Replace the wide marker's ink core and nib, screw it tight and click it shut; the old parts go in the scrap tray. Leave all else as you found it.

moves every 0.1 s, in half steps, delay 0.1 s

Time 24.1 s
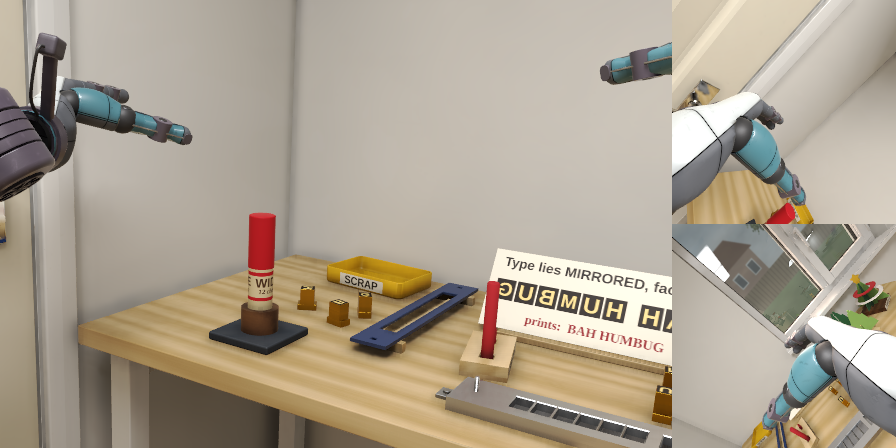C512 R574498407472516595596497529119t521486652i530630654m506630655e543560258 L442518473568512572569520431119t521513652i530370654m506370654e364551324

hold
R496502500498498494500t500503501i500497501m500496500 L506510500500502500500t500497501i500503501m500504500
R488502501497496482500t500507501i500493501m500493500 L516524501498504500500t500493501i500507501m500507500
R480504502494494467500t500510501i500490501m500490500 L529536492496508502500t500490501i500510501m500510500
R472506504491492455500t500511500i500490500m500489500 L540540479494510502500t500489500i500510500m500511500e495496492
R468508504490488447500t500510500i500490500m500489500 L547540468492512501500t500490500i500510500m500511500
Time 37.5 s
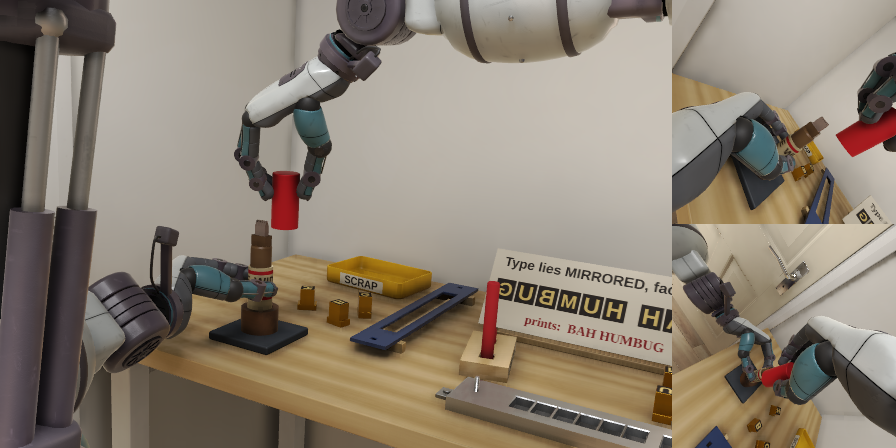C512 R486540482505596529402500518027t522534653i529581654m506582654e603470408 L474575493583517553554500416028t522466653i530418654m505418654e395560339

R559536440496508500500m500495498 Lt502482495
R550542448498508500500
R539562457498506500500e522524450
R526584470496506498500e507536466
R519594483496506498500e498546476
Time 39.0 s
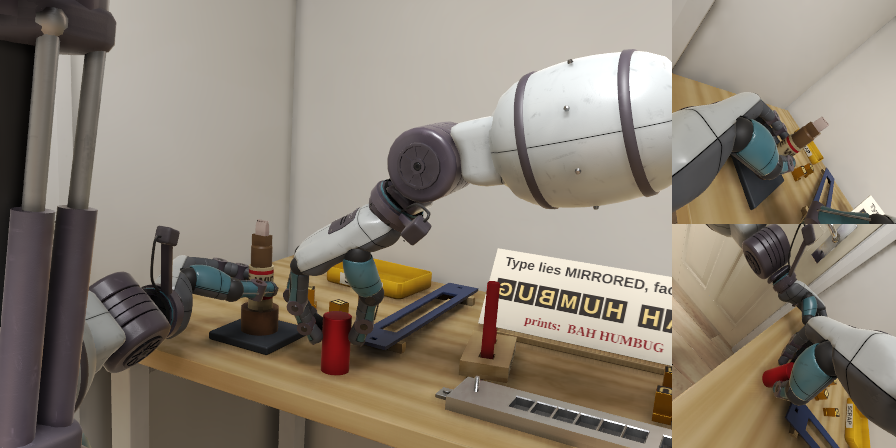C512 R502579465509597524404501529031t521531653i530582654m506583654e611491384 L474575493583517553554500416028t523466653i530418655m506418655e395560339

Rt500493500i500509500m500508500
Rt500493500
R500498500t500496500
R500488500
R500474500
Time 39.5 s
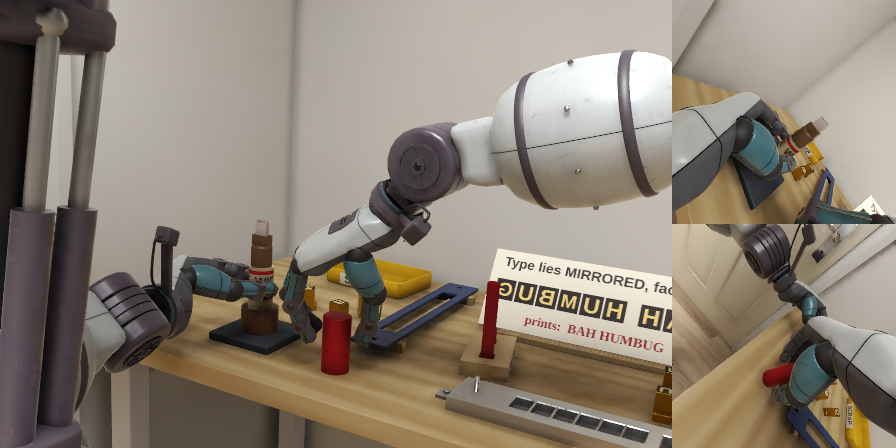C512 R503579465509597524404501529047t521525653i530591654m506591654e611491384 L474575493583517553554500416028t523466653i530418655m506418655e395560339

R500450502
R500434502
R500440500
R498458498
R500478500
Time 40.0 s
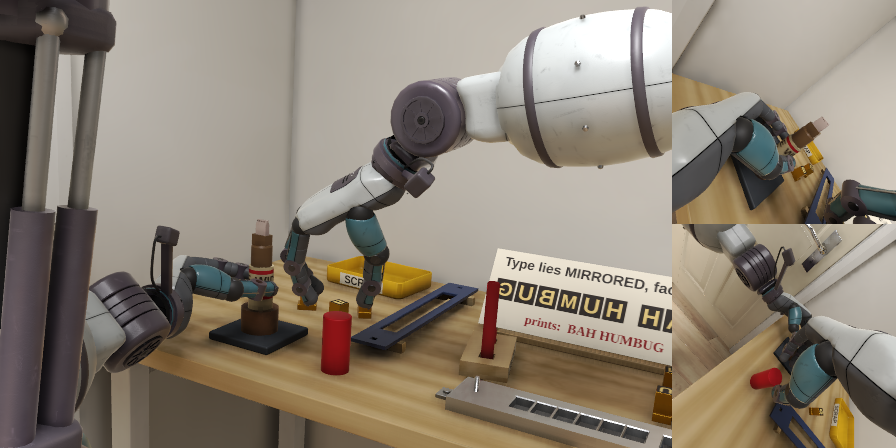C512 R503566465509597524404501529047t521524653i530592654m506591654e613485384 L474575493583517553554500416028t523466653i530418655m506418655e395560339

hold
hold
hold
Rm500500501 Lt503483496
Rt500496501i499505501m500495498
Rt500485502i497518502m501480485
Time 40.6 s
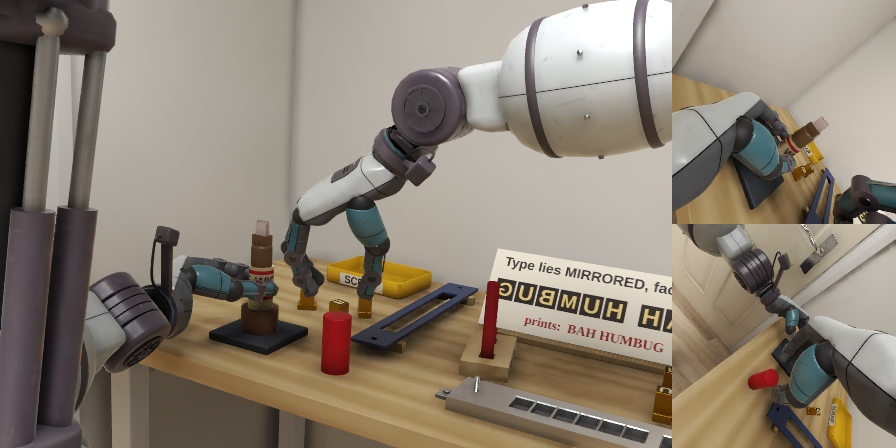C512 R503565465509597524404501529047t521524653i530592655m506591654e614484384 L474575493583517553554500416028t523466653i530418655m506418655e395560339

Rt500473501i494530500m502465461
Rt500470499i493529498m502471450
Rt501476497i495520496m502485458
Rm501497482
Rm501498492
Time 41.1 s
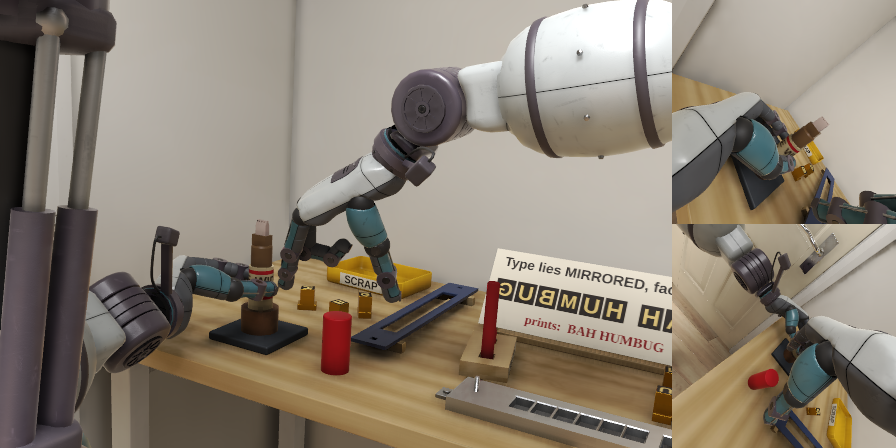C512 R503565465509597524404501529081t521489653i522628653m508555599e614484384 L474575493583517553554500416028t523466653i530418655m506418655e395560339

Rm500500496
hold
hold
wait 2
R498494502500506502500t500506501i500492502
R498488502502516506500t500509501i500488502
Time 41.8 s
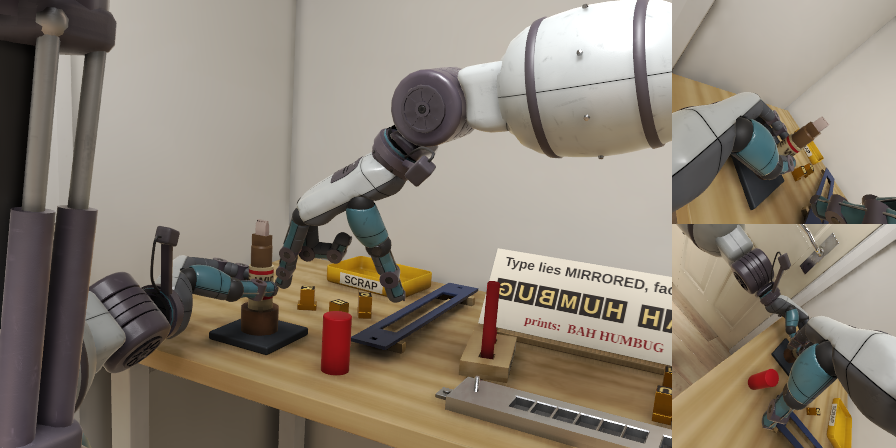C512 R502564465509597524405501531083t522488652i522628653m508554593e614484384 L474575493583517553554500416028t523466653i530418655m506418655e395560339

R496480504501526510500t500512501i500487501
R498474504501532512500t499511500i499489500
R498470506501536514500t499511500i499490500e502528472
R496472504501538514500t500511500i500490500
R494472506501538514500t500511500i500489500
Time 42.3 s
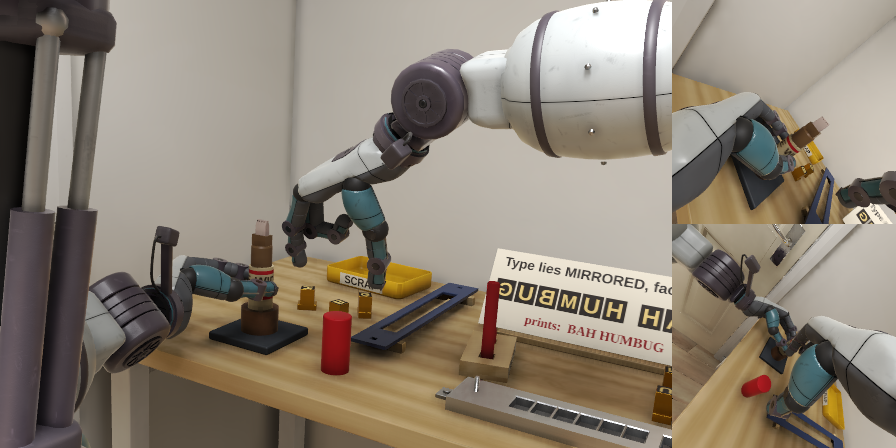C512 R501558466505597522416492553058t521504653i521610655m508554593e614490379 L474575493583517553554500416028t523466653i530418655m506418655e395560339

R496470506501536512500t500511500i500489500
R496472506501536512500t500511500i500489500
R496474506501536512500t500511500i501489500
R494476506501536514500t500510500i501489500
R491476507501536512500t500509500i501489500
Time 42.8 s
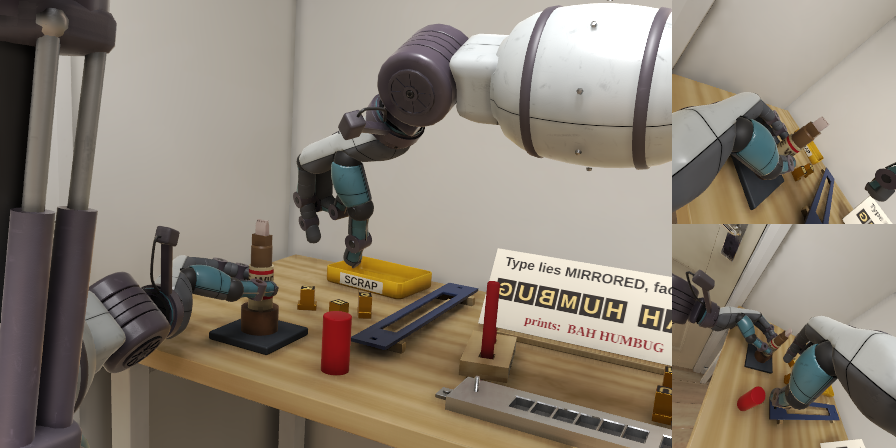C512 R500551468501598521439484578032t521521653i522593655m508554593e612500373 L474575493583517553554500416028t523466653i530418655m506418655e395560339

R489482509501538512500t500509500i501489500
R487486513501538512500t500509500i500496500
R485492515499536512500t500509500i500496500e467544513
R481492517499536512500t500501500i500497500m500500499e462544521
R481496519499536512500t500505498i501490498m500500497e456548523
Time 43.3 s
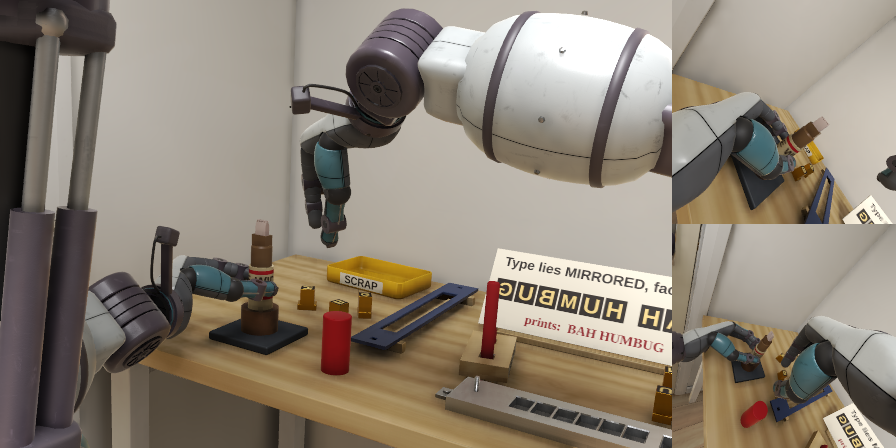C512 R496547471495598521474478594013t521534653i523581655m508554593e604513374 L474575493583517553554500416028t523466653i530418655m506418655e395560339

R478500520499536512500t500501500i500498500m501500500e450552524
R478502520497536512500t500502500i500499500m500500501e448548528
R478500520497538512500t501507499i501495499m500500499e443546532
R478502520495538510500t500501500i500502500m500500501e441544532
R478502520495536510500t500502500i500499500m499500500e439544533
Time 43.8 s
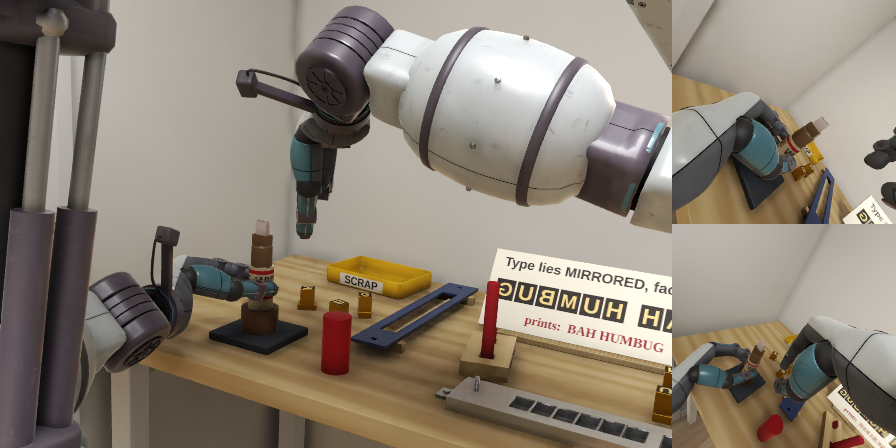C512 R492546476491597521506480598005t522539652i524574654m509554592e594524379 L474575493583517553554500416028t523466653i530418655m506418655e395560339

R476500520495536512500t499497501i499505501m500500501e437540533
R476502520495536512500e435540533
R478498522495538510500e433534533
R478500520495536510500e433532533
R479498518495536510500e433528533
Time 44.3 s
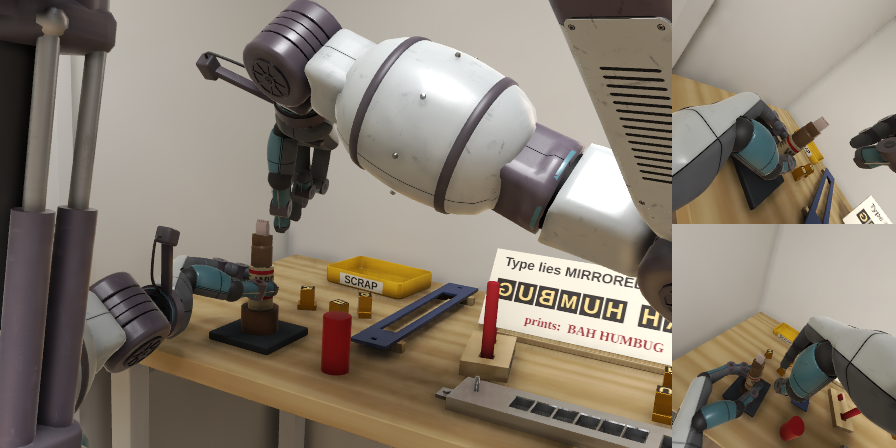C512 R486546481487597520540487591010t521537653i523579655m509554593e577534387 L474575493583517553554500416028t523466653i530418655m506418655e395560339

R481494519493536512500e431526535
R480488521493536512500e431520537
R483488519493536510500
R485490513493530508500
R487492509496520506500
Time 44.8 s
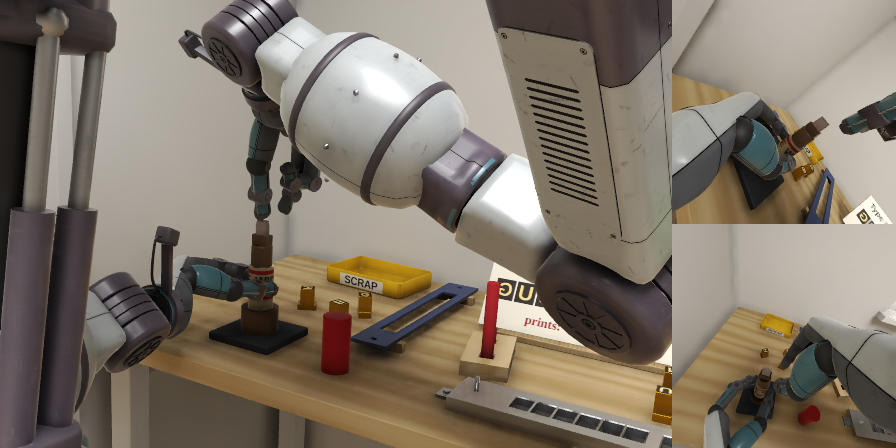C512 R481544486482596519568498574010t521537653i523579655m509554593e560540395 L474575493583517553554500416028t523466653i530418655m506418655e395560339

R494496506498510502500
R498498502500504500500
hold
R500500500
hold
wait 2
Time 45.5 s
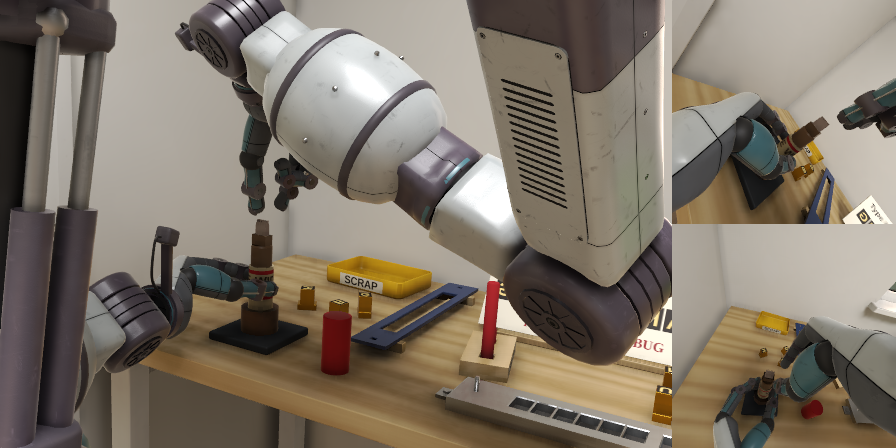C512 R480543487482596519573500569010t521537653i523579655m509554593e554542398 L474575493583517553554500416028t524466653i530418655m506418655e395560339

R497506508t500501500 Lt504474492i499517495m500510496
R495512518t501506499i501495499m500500499 Lt504467488i499522492m500513494
R490520527t500502500i500500501m500500501 Lt504466488
R490526531t500504499i500497499m499500500 Li499523492m500514494
R492534519t500498501i500501501m500500501e496502500
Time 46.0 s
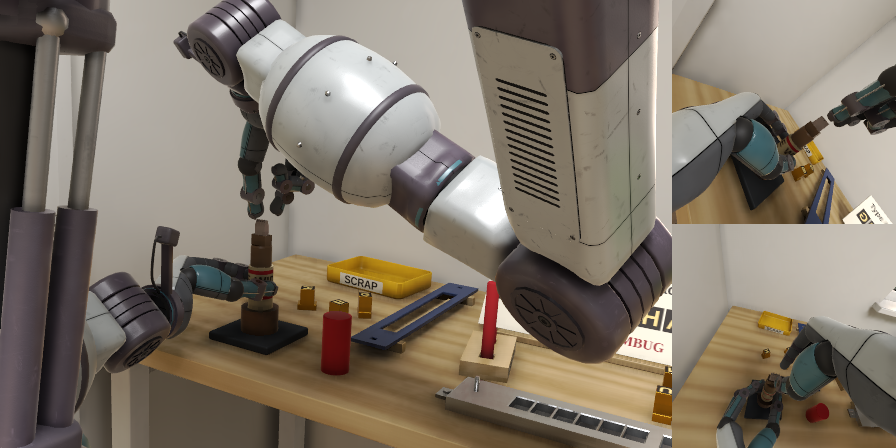C512 R479546491482596519573500569006t522540653i524578655m509554593e553542398 L474575493583517553554500416027t524466653i530418654m506419654e395560339

R498536506t500500501i500499500
R500526498t499502501i500497501
R500514498t500505499i500495499m500500499
R500506500t501516495i502485495m500500497
Rt500504499i500497499m500500499
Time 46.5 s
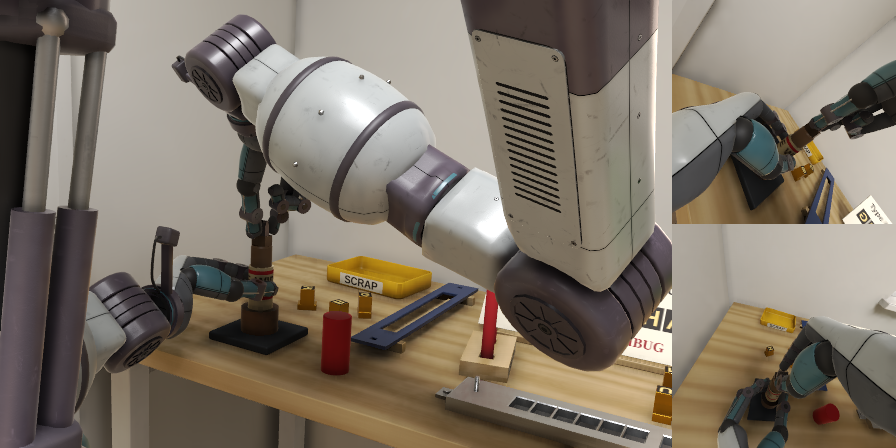C512 R478553493482596519572500569001t521543653i524573655m509554593e552543397 L474575493583517553554500416027t523466653i530419654m505419654e395560339

Rt500498501i500503502m500500501
Rt500503499i500499500m500500501
Rt502515495i503486495m500500497
Rt503528489i505474488
Rt504530487i505473487m500500496
Rt504530487i505472487m500500496
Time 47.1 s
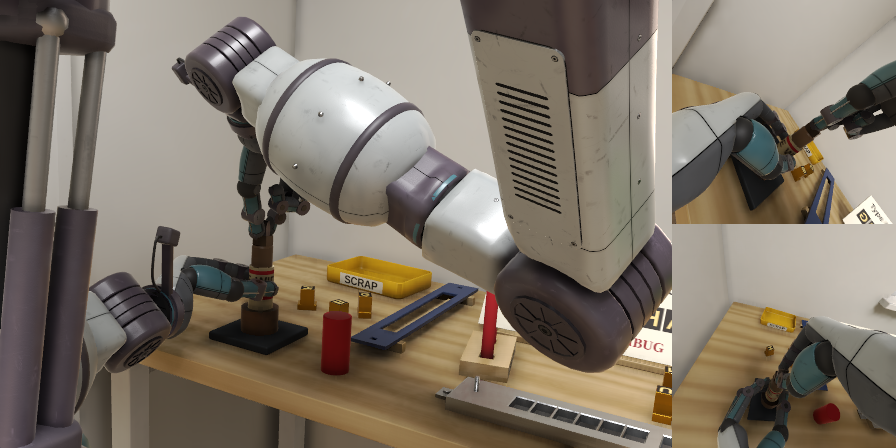C512 R478553493482596519573500569000t521547652i525569653m509554589e552543397 L475575493583517553554500416027t523466653i530419654m505419654e395560339

Rm500500496
Rm500500496
Ri504472486m500500496
hold
Rm500500496
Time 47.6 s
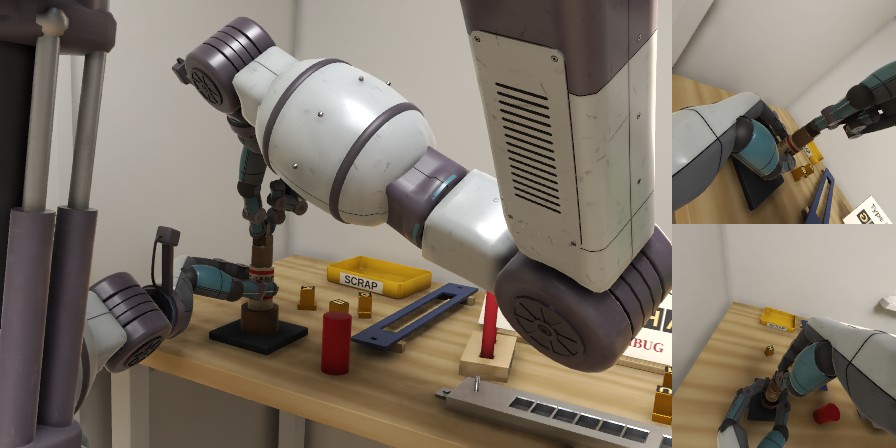C512 R478553493482596519573500569000t522547652i526568654m509555584e552543397 L474575493583517553554500416027t523466653i530418654m505419654e395560339

R500496500 L498502498
R500490500 L498506498
R500486500t504530487m500501498 L498508498
R500482500 L498510498
R502484500
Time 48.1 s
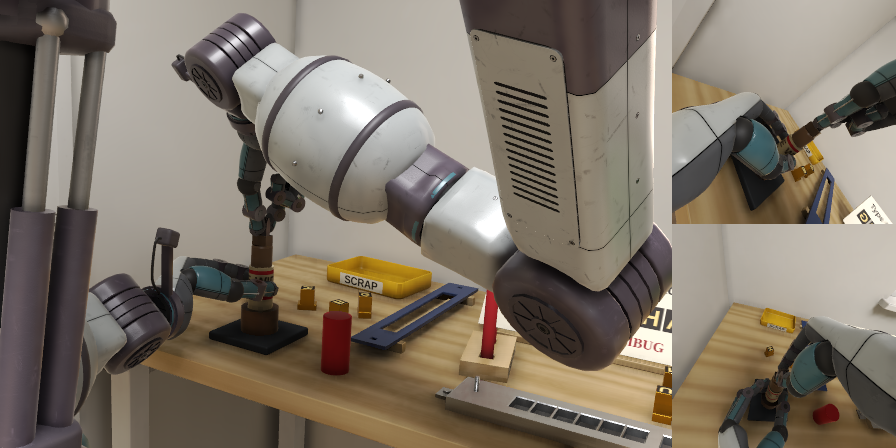C512 R478552493482596519573500569000t522547652i526568654m509555579e552543397 L474575493583517553554501416027t524466653i530418654m505419654e396560339

R502480502
R500476502 L500504500
R498474502e501488516 L500500500
R500478502 L500498500t502466487m501513495
R500482502
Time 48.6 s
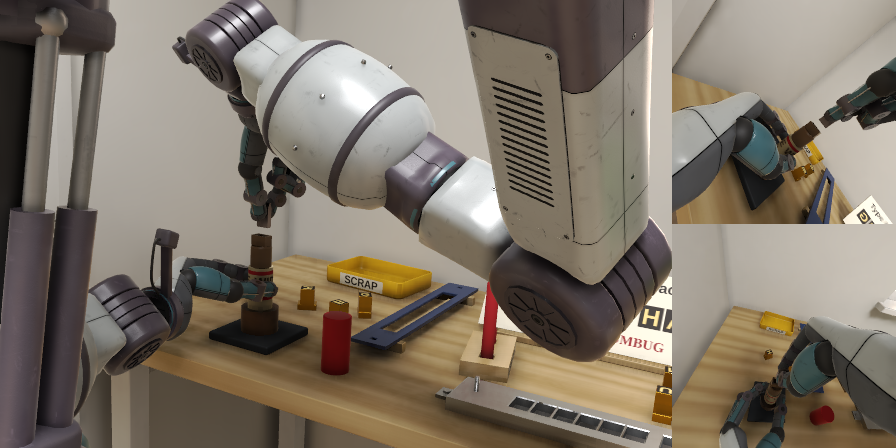C512 R478546493482596519573500569000t521548652i526569654m509556578e552541400 L474575493583517553554501416027t524466653i530419654m506419654e396560338

R500492500
L500498500
hold
R500500500t506529487
R502500502t506527489i504475488 Lt502474492i500518495m500510496
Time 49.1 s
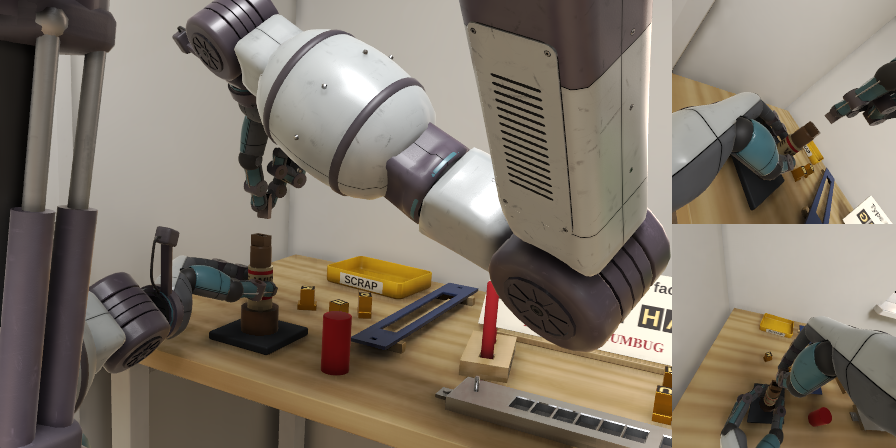C512 R478544493482596519573500569000t521548652i526569654m509556578e552540401 L474575493583517553554500416026t523466653i530418654m506419654e395560339

R511502517502494496500t505521492i502481492 Lt501491498i500506499m500504499
R521506540504488494500t504517494i502485494 Lt500501500i500499500m500499500
R535508565507482492500t504514495i502487495e539474509
R546508584511476491500t504512496i502489496e549464514 Lm500499500
R551506594511474489500t504511497i502491497e551460514 Lt500500499i500499500
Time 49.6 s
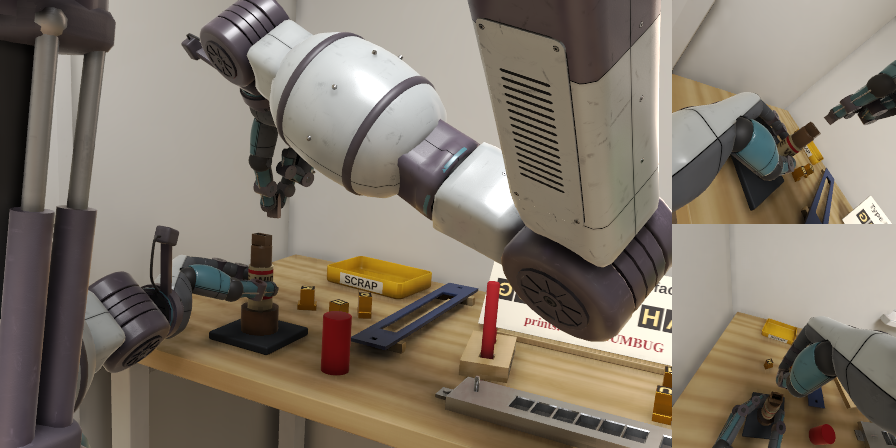C512 R482545501484597520567495574000t521547652i525569654m509556578e556537402 L474575493583517553554500416031t523468653i530417655m506417655e395560339

R551504596513474487500t503510497e545460516 Lt500502500i500497500m500497500
R551500596513474487500t503510497i501492497e541458515 Lt500507500i500493500m500493500
R551502594511472487500t502509497e537460515 Lt499508500i500492499m500492499
R553498594511472489500i500493497e533460517 Lt499506500i500496500m500495500
R553500594511474489500t502508498e529460518 Lt499502500m500498500
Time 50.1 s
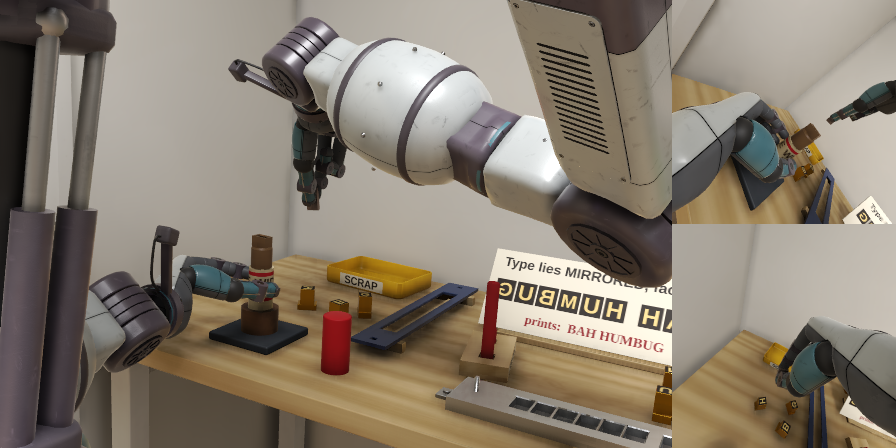C512 R495546526491596526546481587000t522546652i525570654m509556578e567526408 L474575493583517553554500416043t522474653i530410655m506411655e395560339

R551500594513474487500i501493498e522460522
R549502594511474485500e516460523
R545516588511474487500e510466521
R542530579511474487500i501492498e507472519
R539550569509472485500
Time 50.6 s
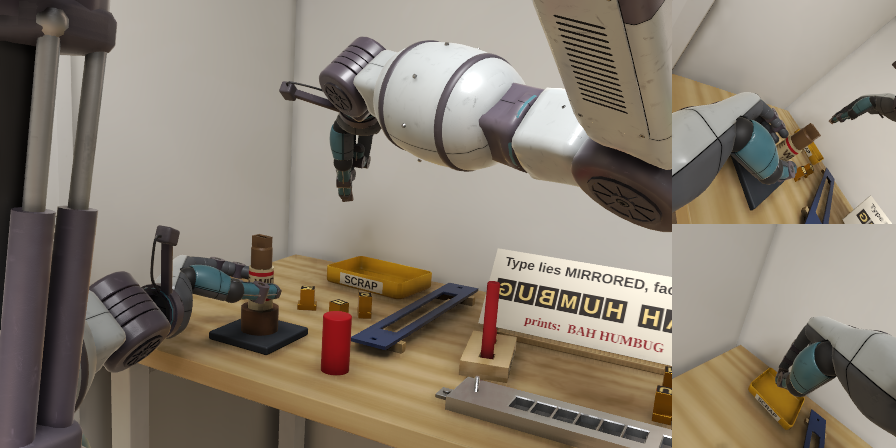C512 R508547550496595532522470593000t522547653i524570654m509556578e571515414 L474575493583517553554500416046t522476653i530409655m506409655e395560339

R533566561509472485500i501491497
R530580554509474485500
R526588548509476485500 L500500500
R521576538507480488500e479496516
R514554527507484492500e483494515
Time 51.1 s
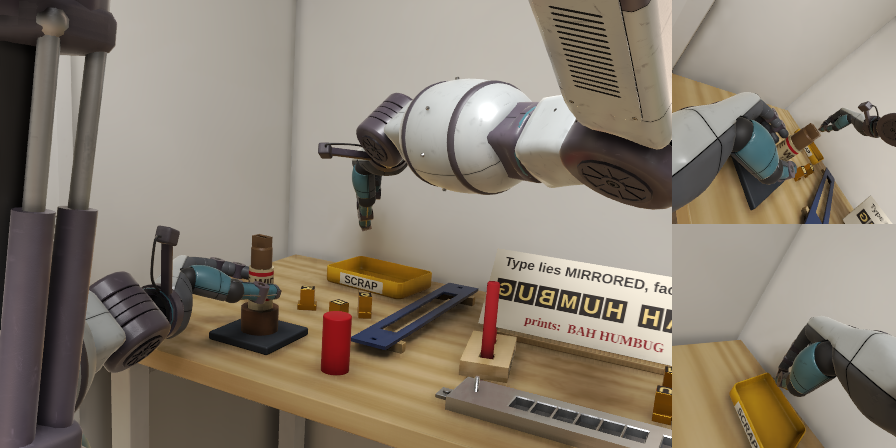C512 R517564566501593538495462593000t522546653i524570654m509556578e569512419 L474575493583517553554500416046t522476653i530409655m506409655e395560339

R509526515504492494500e491496509
hold
R498502500
hold
Rt501509497
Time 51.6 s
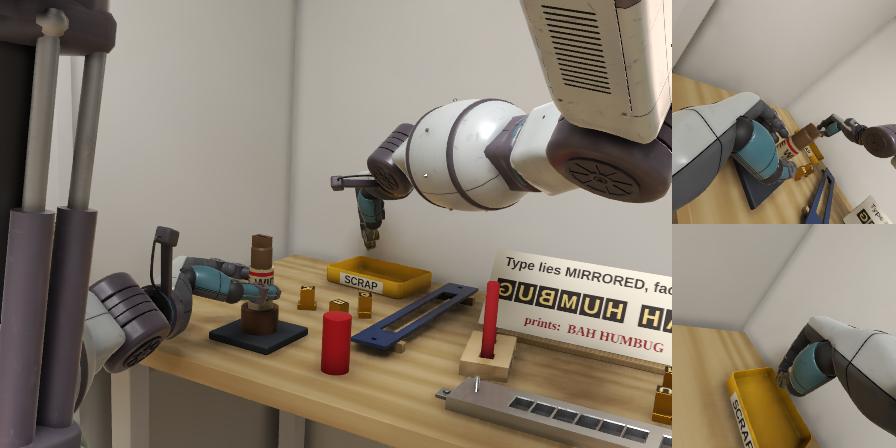C512 R519572570503591540487460591000t522546653i524570654m509556578e566512421 L474575493583517553554500416046t522476653i530409655m506409655e395560339

hold
hold
hold
R500514502
R500528504
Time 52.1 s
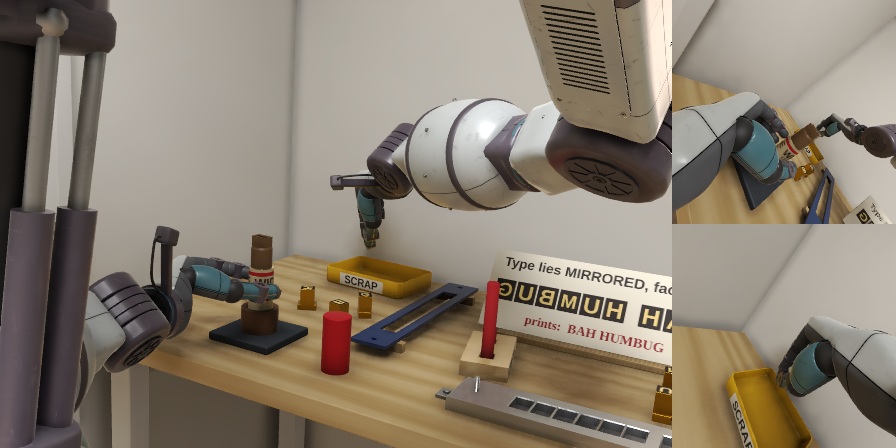C512 R519572570503591540487460591000t522546653i524570654m509556578e566512421 L474575493583517553554500416046t522476653i530409655m506409655e395560339

R498542504
R498544502t501507498i501494498
R500548500t500502499i500498499
R500544500t500499500i500501500
R500524500
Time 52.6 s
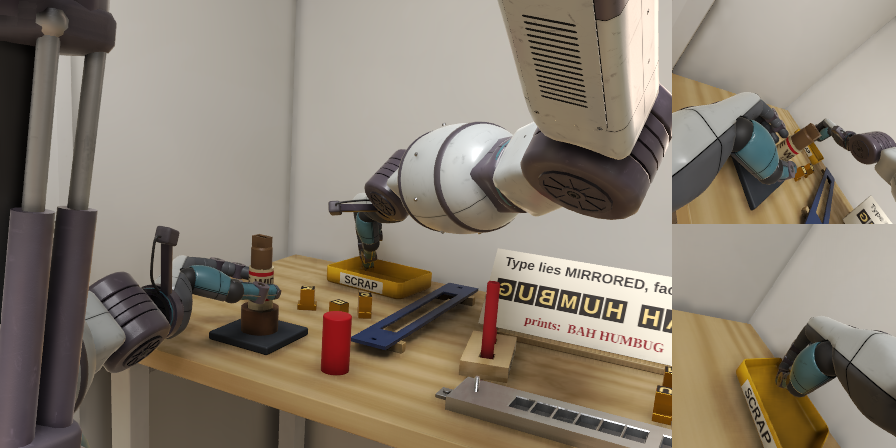C512 R518583571503592540487461591000t522546653i524570654m509556578e561516421 L474575493583517553554500416046t522476653i530409655m506409655e395560339

Rt500499500i500501500
Ri500501500
Rt500497500i499503500
R500502500t500493500i499507500m500499503
Rt500492500i499507500m500499505
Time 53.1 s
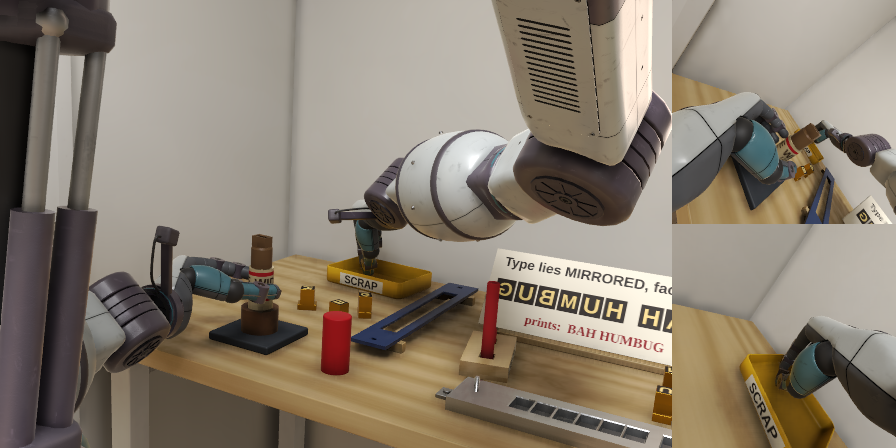C512 R518585571503591540487460591001t521543653i524573654m509556578e559517421 L474575493583517553554500416046t522476653i530409655m506409655e395560339

R500500500m500497507
R500492500i500503500m500500508
R500486500
R500478500t500499501m500500504
R502474496498498500500t500500501m500500505
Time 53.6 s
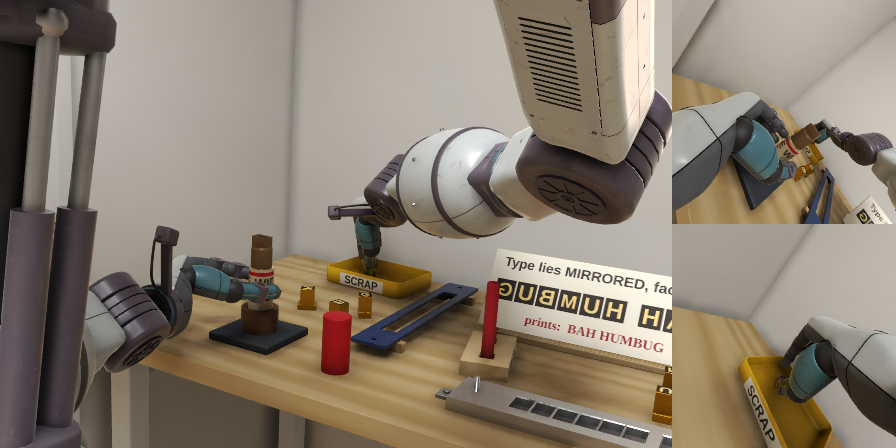C512 R518583571503591540487460591011t521536653i524580654m509554589e560517421 L474575493583517553554500416046t522476653i530409655m506409655e395560339

R516464471494488498500t500501500e563458491
R535458439490478493500t500505499i500496500m500501501e604430478
R551466414487472491500t500501500i500499501m500501501e621412467
R551478406485470493500t500503500i500499500e613404469
R550490404483470493500t500498500i500501500e601400470
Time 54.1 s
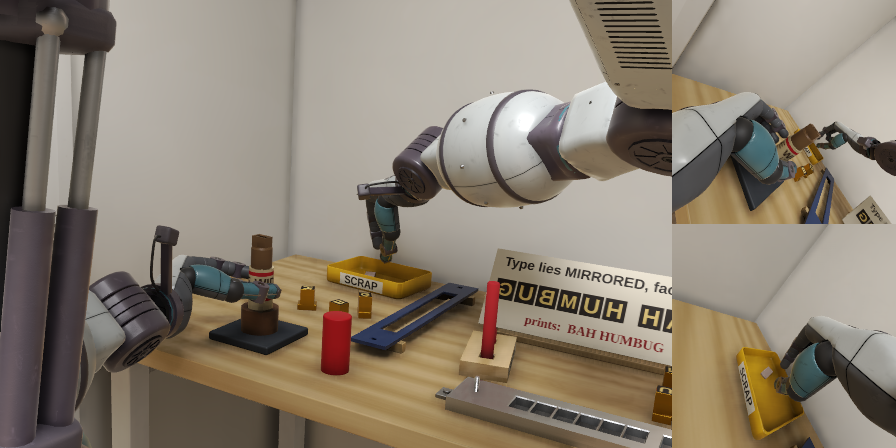C512 R525574557502594535471467590008t521538653i524579655m509554592e578505417 L474575493583517553554500416046t522476653i530409655m506409655e395560339

R549496406483470493500e588392475
R549498406482470495500t500498500e574382480
R552500404482470495500e561378485
R551496406484472497500e554404474
R549498410484472497500e547438464
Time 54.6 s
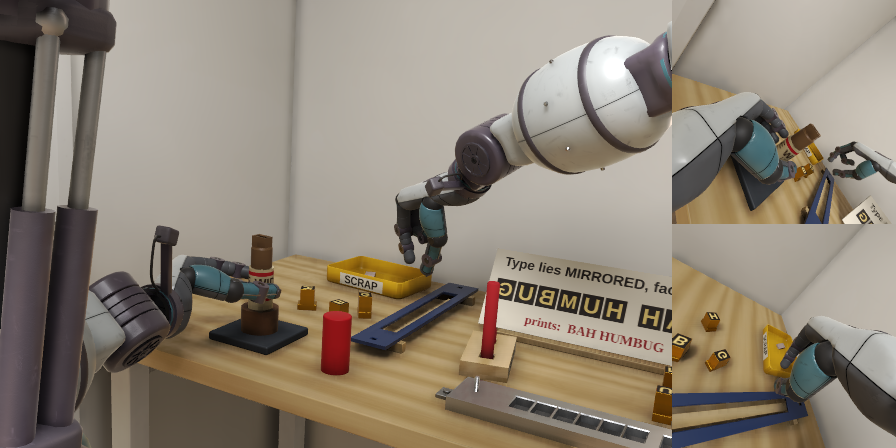C512 R538573533502597523447481583010t521537653i524579655m509555593e599480409 L474575493583517553554500416046t522476653i530409655m506409655e395560339

R547500409482470497500e544472449
R547494407484470497500e543496437
R548496403484470499500e544512427
R548494403484468499500e538514429
R550494404484468499500e533510434
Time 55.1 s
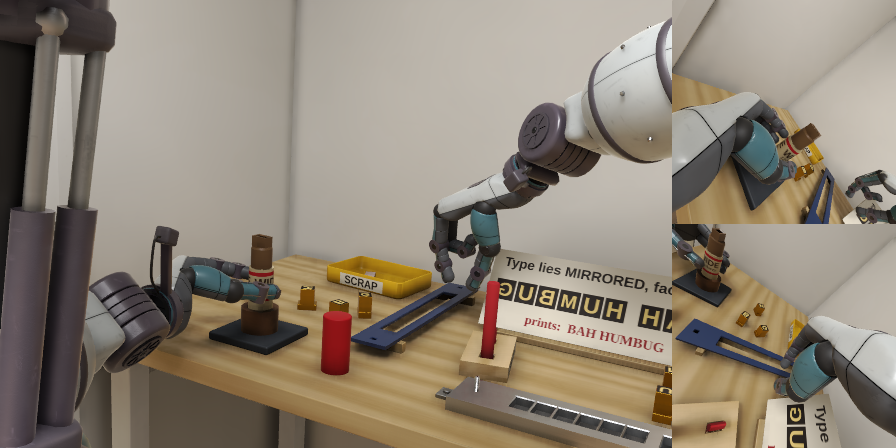C512 R551573505500599510425493566010t521537653i524579655m509555593e613474391 L474575493583517553554500416046t522476653i530409655m506409655e394560339

R551490408484468499500e529502440
R542496419484474501500e522500452
R531496436488480501500
R519496463492488499500
hold
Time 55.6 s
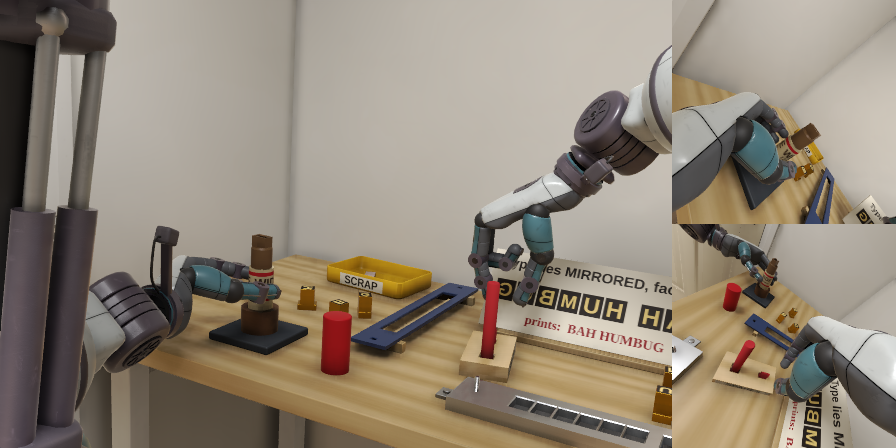C512 R561571487500600501413499549010t521537653i524579655m509555593e619474379 L474575493583517553554500416046t522476653i530409655m506409655e395560339

hold
hold
R502500500
hold
hold
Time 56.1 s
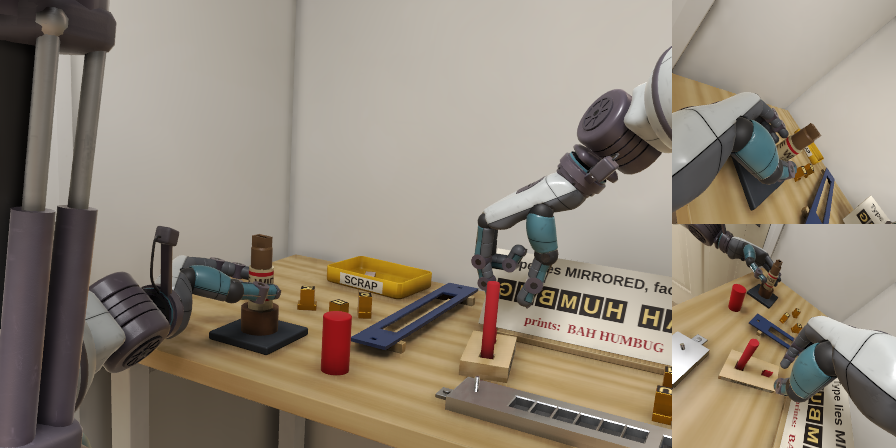C512 R561571486500600500413500549010t521537653i524579655m509555593e619474379 L474575493583517553554500416046t522476653i530409655m506409655e395560339

hold
R494510498500498500500
R486520497
R480532494t500505499i500496499m500500499
R478540494500498500500t500501500i500499500m499500500
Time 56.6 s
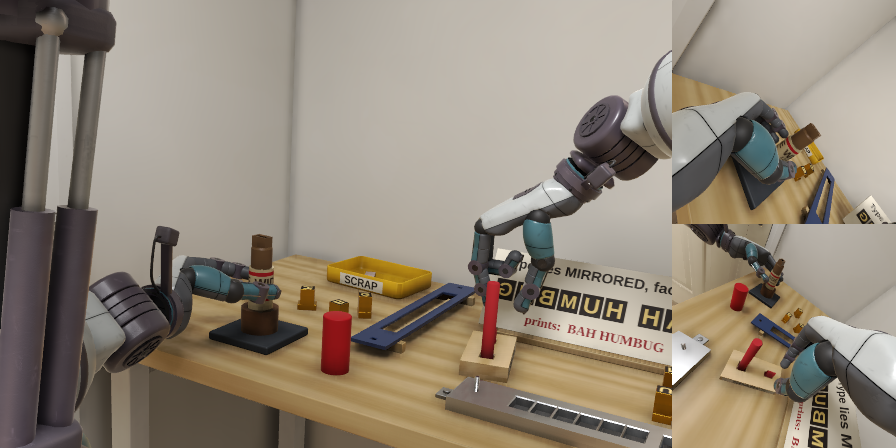C512 R559574486500600500412500548010t521537653i524579655m509555593e618475380 L474575493583517553554500416046t522476653i530409655m506409655e395560339

R482544495t500502500i500499500
R492540497t501506499i501495499m500500497e493516508
R498526498t500501500i500499500m501500500
R500514500t500503501i500498501m500500501
Rt499498501i499501501
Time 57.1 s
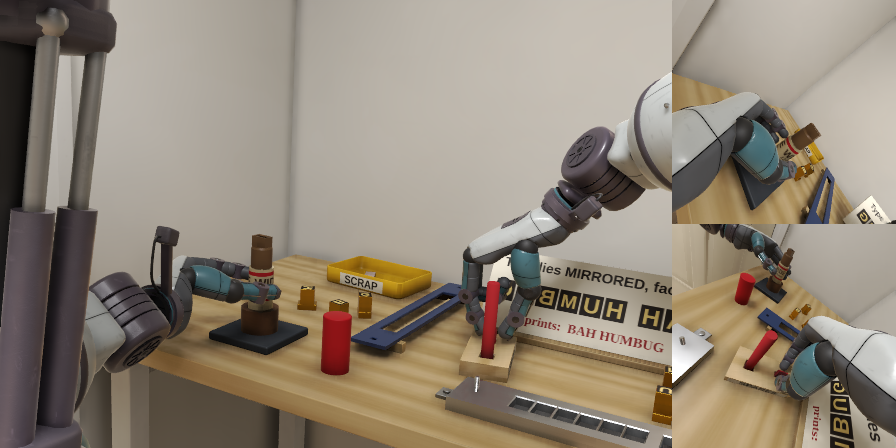C512 R557583485500600500412500548003t522542652i524575654m509555592e616480382 L474575493583517553554500416046t522476653i530409655m506409655e395560339

R500502500t500504499i500496499m500500499
Rt500501500i500498500m500499500
Rt500504500i501496500
Rm500500501
Rt500504500i501496500
Rt500502500i500498500
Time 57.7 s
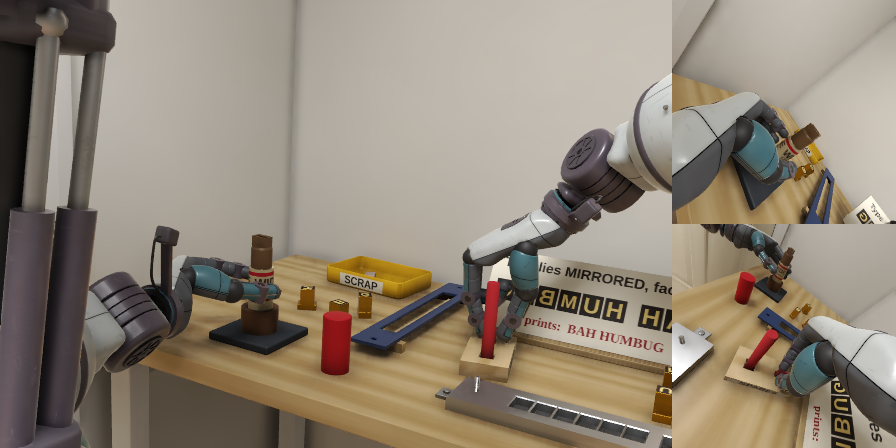C512 R557583485500600500412500548000t522545653i524572655m508554593e616480382 L474575493583517553554500416046t522476653i530409655m506409655e395560339

Rt500505498i500495498m500500499
Rt501511496i502489496m500499496
Rt502515494i503485494
Rm500500496
Rm500500496
